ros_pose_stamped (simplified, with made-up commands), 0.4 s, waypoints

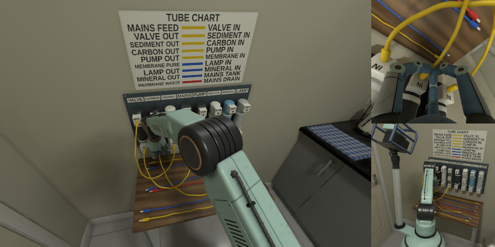R 596 273 966, 23 2 -97, -13 99 -1, 1, tips 0 -12 133, 2 3 134, -7 5 133. Base. Head -8 36. Camera 56 197 1547, 80 -11 -59, -14 -99 0
pose: {position: {x: 0.5963, y: 0.2729, z: 0.9662}, orientation: {x: -0.066, y: 0.991, z: 0.001, w: 0.117}}
gripper: {position: 0.0006}
thumb: {thumb_x: 0.0000, thumb_y: -0.0123, thumb_z: 0.1332}
index: {index_x: 0.0022, index_y: 0.0031, index_z: 0.1335}
middle: {middle_x: -0.0073, middle_y: 0.0050, middle_z: 0.1328}
base: {forward: 0.0000, left: 0.0000, turn_left: 0.000}
head: {pan: -0.142, tilt: 0.628}

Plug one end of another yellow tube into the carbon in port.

pose: {position: {x: 0.6117, y: 0.2738, z: 0.9672}, orientation: {x: -0.067, y: 0.991, z: 0.002, w: 0.119}}
gripper: {position: 0.0350}
thumb: {thumb_x: 0.0000, thumb_y: 0.0169, thumb_z: 0.1040}
index: {index_x: -0.0298, index_y: -0.0170, index_z: 0.0823}
middle: {middle_x: 0.0228, middle_y: -0.0130, middle_z: 0.0876}
head: {pan: -0.140, tilt: 0.629}
